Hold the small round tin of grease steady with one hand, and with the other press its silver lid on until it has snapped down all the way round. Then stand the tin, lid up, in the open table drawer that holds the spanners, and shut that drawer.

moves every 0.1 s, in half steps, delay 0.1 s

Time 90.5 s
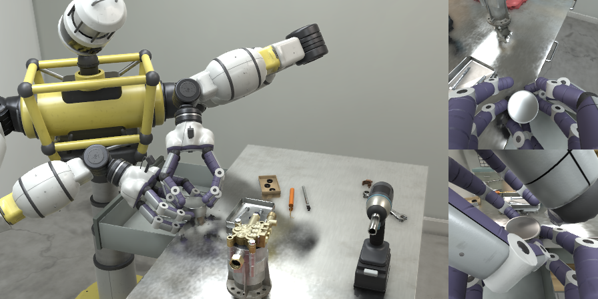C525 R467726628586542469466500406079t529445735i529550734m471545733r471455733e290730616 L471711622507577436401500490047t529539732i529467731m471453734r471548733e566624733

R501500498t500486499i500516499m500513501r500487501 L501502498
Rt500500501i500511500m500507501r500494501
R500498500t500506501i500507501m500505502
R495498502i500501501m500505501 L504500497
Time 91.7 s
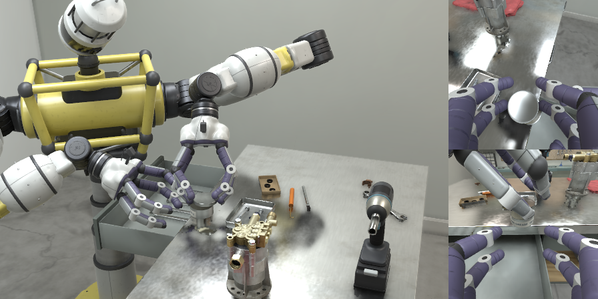C525 R451721634586542469466500406093t529441735i529559734m471560735r471442734e279728615 L479705619498577436400500503047t529539732i529467731m471453734r471548733e573631744

hold
hold
hold
hold
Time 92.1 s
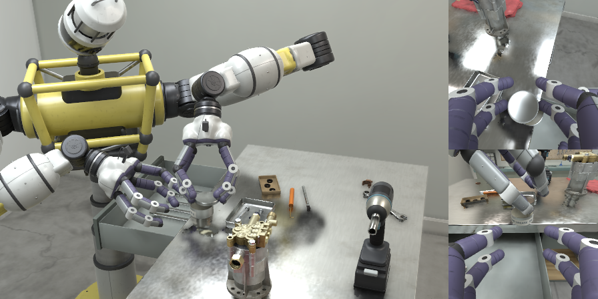C525 R449721634585542469466500406092t529441735i529559734m471560735r471442734e277728615 L480705619497577436400500503047t529539732i529467731m471453734r471548733e575634746

hold
L491506504
L485512508
L479516509
L480516507
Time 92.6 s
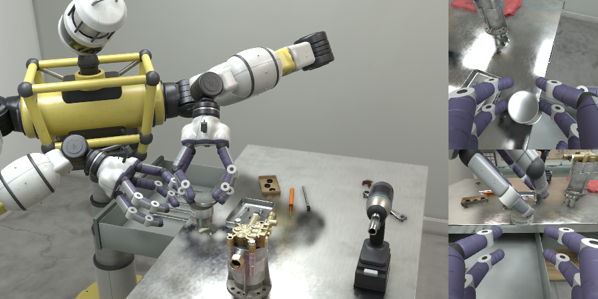C525 R449721635585542469466500406092t529441735i529559734m471560735r471442734e277728615 L479706619498577436400500503047t529539732i529467731m471453734r471548733e574633745

L485516508
L493512505
hold
L500502500
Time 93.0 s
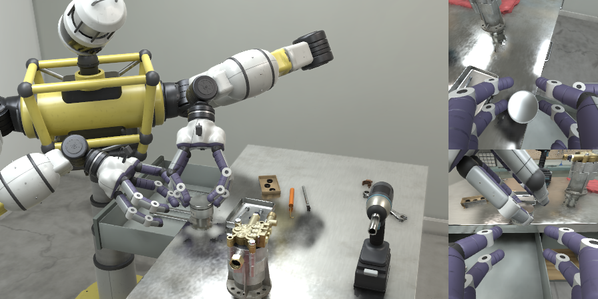C525 R449721635585542469466500406092t529441735i529559734m471560735r471442734e277728615 L476709621498576436400500503047t529539732i529467731m471453734r471548733e573632743

hold
hold
L500504500
L500508500
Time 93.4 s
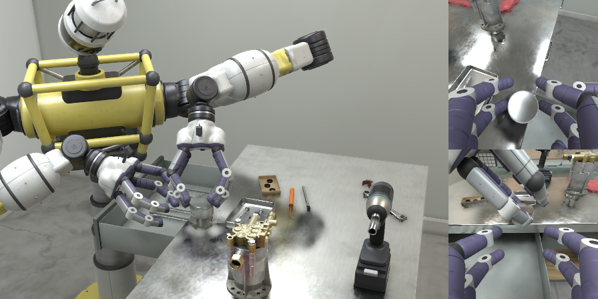C525 R449721635585542469466500406092t529441735i529559734m471560735r471442734e277728615 L476709621498577436400500503047t529539732i529467731m471453734r471548733e573632743

L500510500
L500510500
L500510500
hold
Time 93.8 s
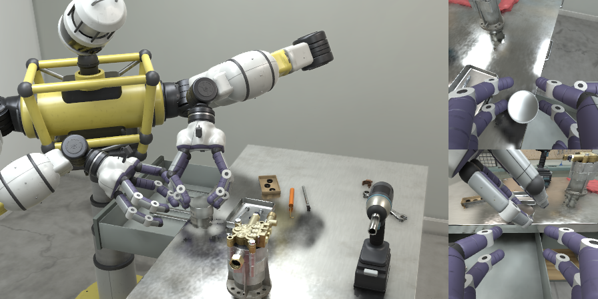C525 R449721635585542469466500406092t529441735i529559734m471560735r471442734e277728615 L476710621498577436400500503047t529539732i529467731m471453734r471548733e573632742

hold
hold
Rt500501500i500499500m500499500r500501500 Lm500514497
Rt500504499i500495499m500494499r500505499
Rt500501500i500499500m500498500r500501500 L500502500i500499500
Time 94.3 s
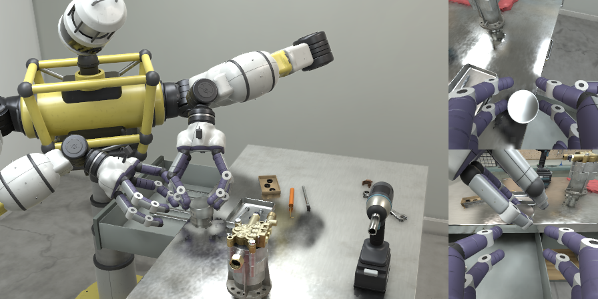C525 R449721635585542469466500406092t529442735i529559734m471559735r471442734e277728615 L476711621498577436400500503047t529539732i529467731m471453734r471548733e573632742

Rr500499500 Lt500504502i500494502m500508499r500491499
Rm500502500 Lt500513502i500484503m500497500r500502500
Lt500518502i500478503m500490501r500510501
Lt500514501i500482502m500488501r500511501
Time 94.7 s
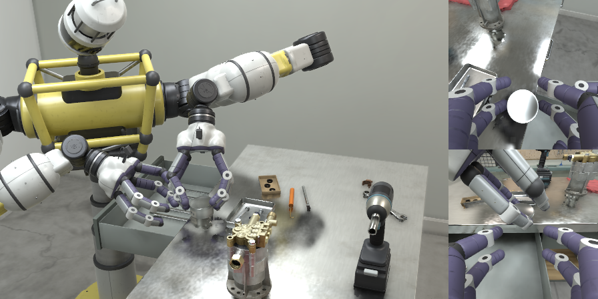C525 R449721635585542469466500406090t529442735i529558734m471558735r471442734e277728615 L476711621498577436400500503072t529551734i529453734m471450734r471550734e573632742

Lt500507501i500489501r500510501
Lm500496500r500504500
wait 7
L500498500
R501498498500498500500 L500490500
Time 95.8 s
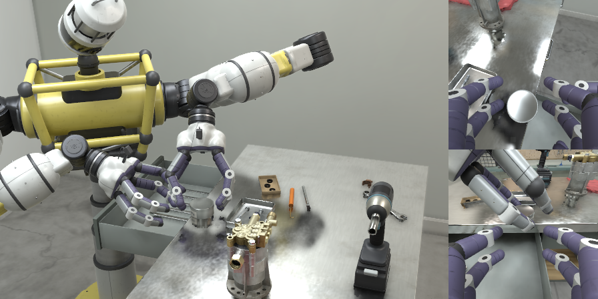C525 R449721635585542469466500406090t529442735i529558734m471558735r471442734e277728615 L476711621498577436400500503090t529558735i529442735m471442734r471558734e573633742

R503494495500496500500 L500478500
R503488490498492499500 L504458500e501494512
R505484487498488499500 L510440499e501492519
R504482484500486500500 L517428498504502502500e502492526
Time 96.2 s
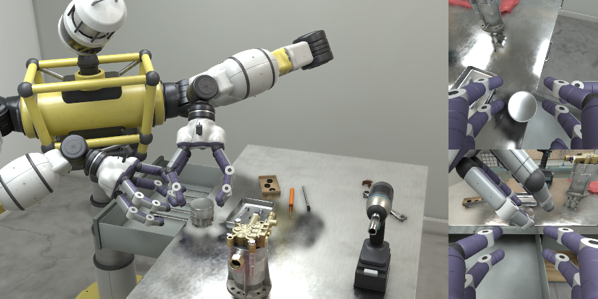C525 R450719633587542472470500405090t529442735i529558734m471558735r471442734e274725615 L476705621498576436400500503090t529558735i529442735m471442734r471558734e573631745

R504480484501486498500 L525428495509504505500e505496528
R504480484501486498500 L531442494517506511500
R505482482501486498500 L531460494523508517500
R506482480501486498500 L532474492528510520500
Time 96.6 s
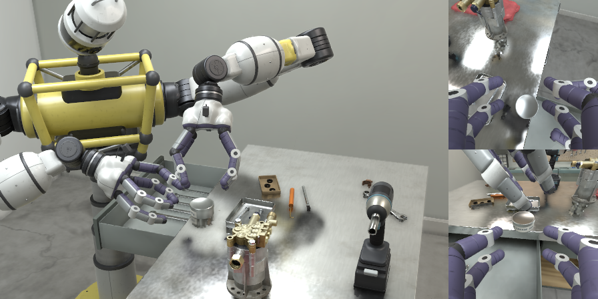C525 R451715631589542480478500402090t529442735i529558734m471558734r471442734e271720614 L480693621493580441400496506090t529558735i529442735m471442734r471558734e574631749

R509482482501486498500 L531480494530510521500
R519484485499488497500 L531484494532510522500
R532488488498492499500e518478492 L531486494532510522500e500512470
R546494491e537486490 L532486492531510523500
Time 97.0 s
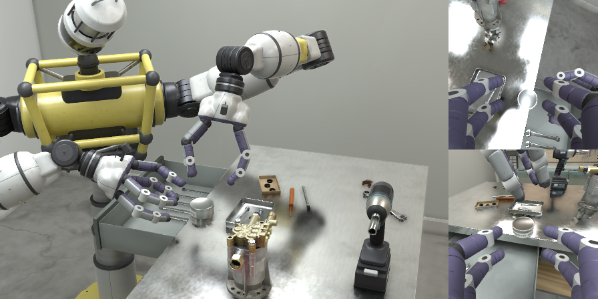C525 R454711628591541490489500401090t529442735i529558734m471558734r471442734e269714612 L487688621474589463404476512090t529558735i529442735m471442734r471558734e575634746

R554498493e548494492 L530486491532510522500
R552502496 L529486493532510522500
R548502494 L527486492530510521500
R543504496 L529488493531510519500
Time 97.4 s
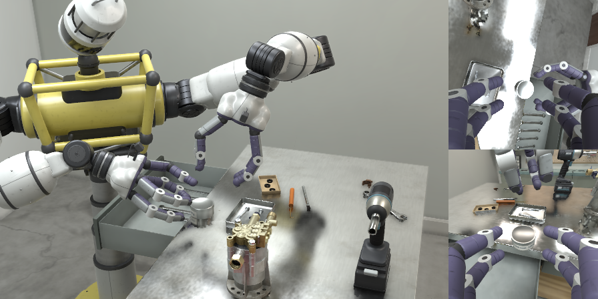C525 R465711626591541491490500401090t529442735i529558734m471558734r471442734e280712611 L492684620456589485410457512090t529558735i529442735m471442734r471558734e573636737

R539504496 L527490492529510518500
R534504496 L516494495522508514500
R531504496501500498500 L511496497514506508500e486492472
R523504499 L505500498506502501500
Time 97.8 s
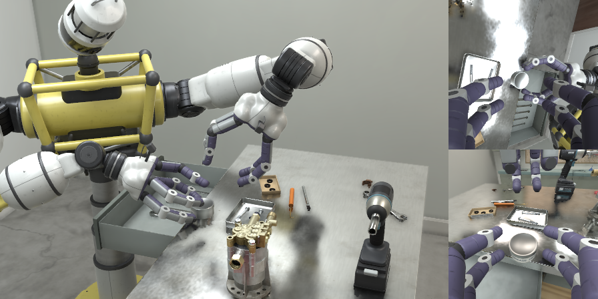C525 R473712625591541491490500401090t529442735i529558734m471558734r471442734e287713611 L496681620444583504418444509090t529558735i529442735m471442734r471558734e570636728

R513502498
R507500499
L502502501
hold
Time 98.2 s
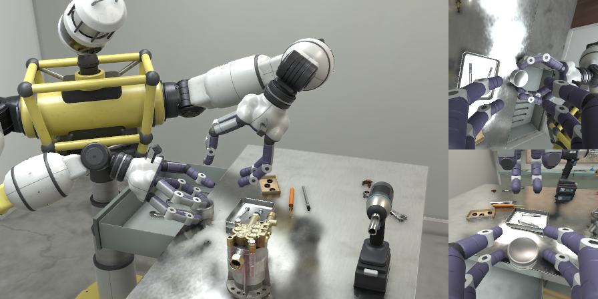C525 R476712625591541491490500401090t529442735i529558734m471558734r471442734e289713611 L497681620444583506418444509090t529558735i529442735m471442734r471558734e570635728

hold
Lt500499500m500501500r500499500
Lt500488504i500506504m500508504r500492504
Lt500451506i500518510m500511511r500489511
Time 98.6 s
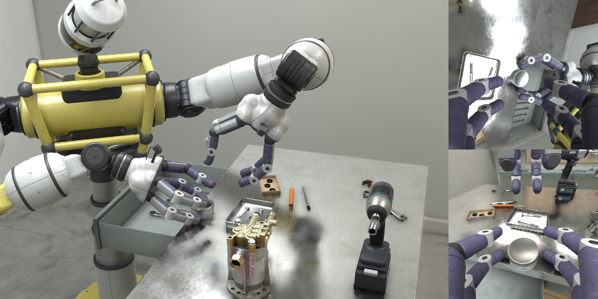C525 R476712625591541491490500401090t529442735i529558734m471558734r471442734e289713611 L497681620444583505417444509089t529557735i529442735m471442734r471558734e570635728

Lt500417496i500534513m500531513r500469513
Lt500398473i500536509m500534510r500466510
Lt500425469i500526504m500532504r500468504
Lt500458476i500517500
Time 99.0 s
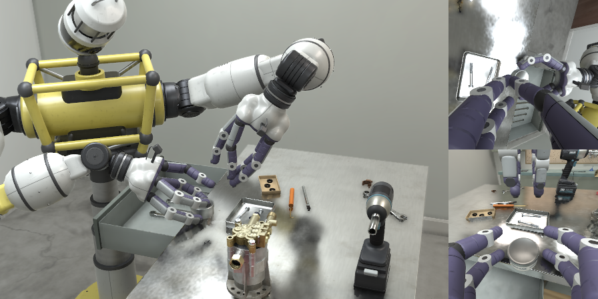C525 R476712625591541491490500401090t529442735i529558734m471558734r471442734e289713611 L497681620445583505417444509000t529469733i529453752m471474750r471525750e570635728

Lt500478485i500524499m500504500r500496500
Lt497488491i500531494m500507494r500493494
Lt489501496i500544474m500508477r500492477
Lt479520500i500538445m500508447r500492447
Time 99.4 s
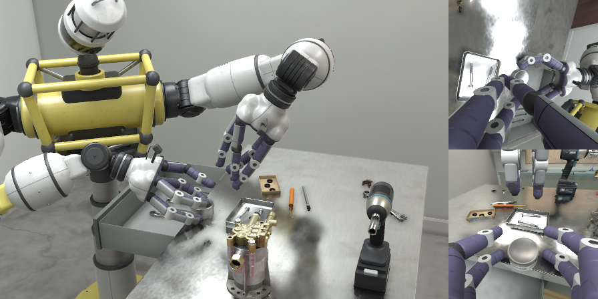C525 R476712625591541491490500401090t529442735i529558734m471558734r471442734e289713611 L497681620444583505417444509000t529470733i529454752m471486746r471514746e570635728

Lt476527501i500529431m500494434r500506434
Lt480532503i500521436m500493447r500507447
Lt492515499i500497467m500494477r500506477
Lt496507499m500496491r500504491
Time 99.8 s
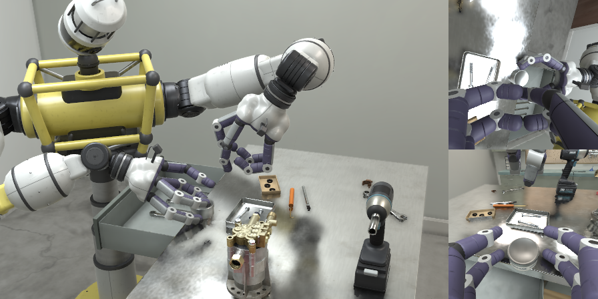C525 R476712625591541491490500401090t529442735i529558734m471558734r471442734e289713611 L497681620444583505417444509000t503499733i529484680m471485678r471515678e570635728

Lt498501500i500498497
Rt500505500i500495500m500495500r500505500 Lt499500501i500500498
R502502501 Lt499501502i500501498
R502504501t500505500i500495500m500495500 Lt500503503
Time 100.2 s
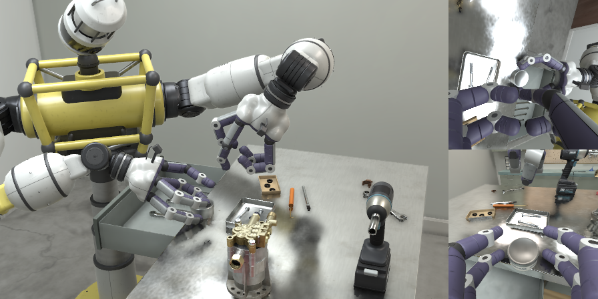C525 R476712625591541491490500401086t529445735i529556734m471556735r471444734e289713611 L497681620445583505417444509000t500502733i529480675m471482673r471518673e570635728

R504504500 Lt500499501i500501499
R503504499t500506499i500493499m500492499r500507499 Lt501497499i500501499
Rt500510498i500486498m500486498r500514498 L497502501
R500502500t500514497i500480496m500480496r500520496 L496506500t500498500i500501499
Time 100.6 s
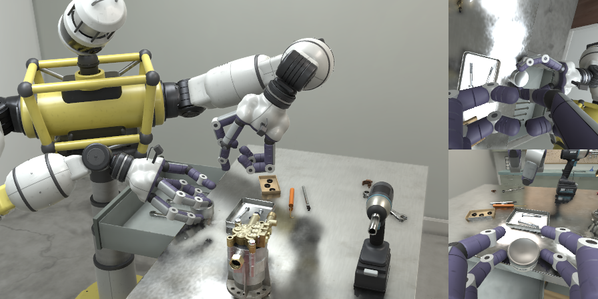C525 R477713625591541491490500401069t529453734i529547734m471548734r471453733e290714611 L497681620445583505417444509000t500501734i529481674m471482673r471518673e570635728

R504500500t500513498i500482497m500481497r500518497 L490516501
R509498496t500511498i500487497m500481496r500518496 L486524501
R518498492t500506499i500493499r500518497 L478528502i500501500
R525496486t500501500i500499500m500484497r500515497 L477530501e499496502
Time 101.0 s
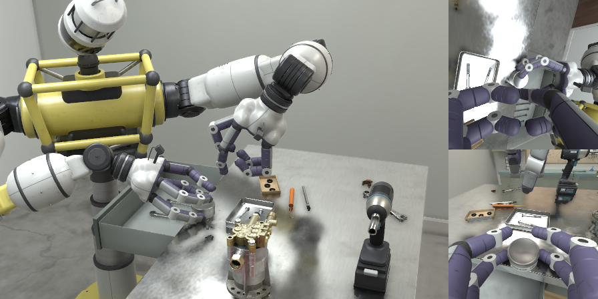C525 R478713625591541491490500401037t529466731i529529730m471545734r471455733e291713611 L494685620445583506417444509000t500500735i529482673m471482673r471518673e570635728

R527498487t500491503i500513504m500496501r500504501 L476530503e495484504
R524500490r500504501 L480528503e495486504
R517504493m500494500r500505501 L485522503e499498502
Rt500498501i500504501m500493500r500507500 L493516501
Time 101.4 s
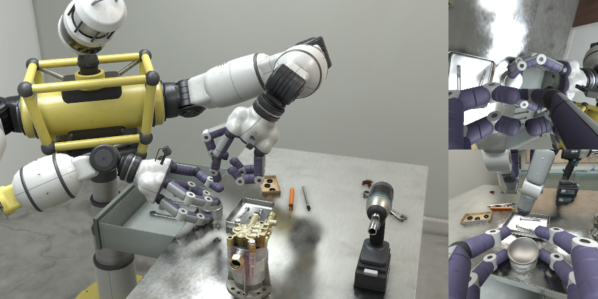C525 R484713622591541491490500400055t529459734i529540734m471546735r471454735e295712611 L489691621445583506417444509000t500500735i529482673m471482673r471518673e569633728

R504504497r500508500 L496506500
Rm500492499r500509499
hold
Rm500491498r500510498
Rr500511498 L500502500
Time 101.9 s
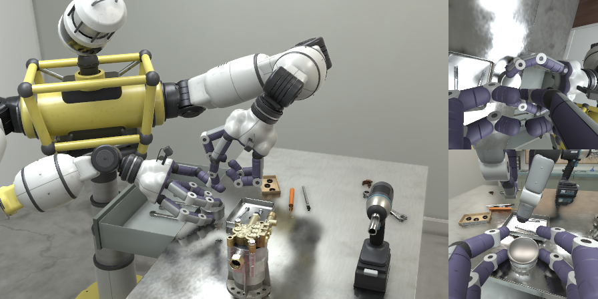C525 R484712622591541491490500401058t529458735i529541734m471545736r471454736e296712611 L489693621445583505417444509000t500500735i529482673m471482673r471518673e569634729

R500504500m500490498 L497510501
R500502500m500489497r500512497 L494522503
Rr500513497 L489536503
Rm500488497r500514496 L487548502
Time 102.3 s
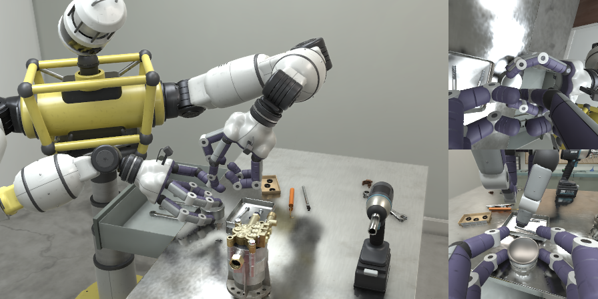C525 R484713622591541491490500401058t529458735i529541734m471545735r471455736e296712611 L487697621445583506417444509000t500500735i529482673m471482673r471518673e570635729

L492552502
Rm500487497r500514496 L497552501e504508500
Rm500486496r500515496 L500544500e499494502
Rm500485496 L498534499e497492501
